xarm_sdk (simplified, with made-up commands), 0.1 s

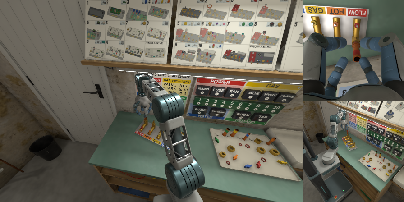R 572 345 191, 1 0 -100, 86 51 1, 44, tips 0 -32 158, 31 0 157, 0 31 157, -31 0 158. Base. Camera 24 181 735, 78 15 -61, 19 -98 0
arm.set_servo_cartesian([571.6, 344.8, 191.0, 179.5, 0.0, 120.9])
arm.set_gripper_position(231)
arm.move_thumb(0.0, -31.6, 157.7)
arm.move_index(31.2, 0.0, 157.5)
arm.move_middle(0.0, 31.0, 157.3)
arm.move_ring(-31.1, 0.0, 157.6)
base.move(0.0, 0.0, 0.0)

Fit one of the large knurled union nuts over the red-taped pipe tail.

arm.set_servo_cartesian([546.8, 304.5, 183.9, 180.0, -0.1, 123.9])
arm.set_gripper_position(276)
arm.move_thumb(0.0, -36.0, 157.9)
arm.move_index(35.5, 0.0, 157.4)
arm.move_middle(0.0, 35.2, 157.3)
arm.move_ring(-35.1, 0.0, 157.6)
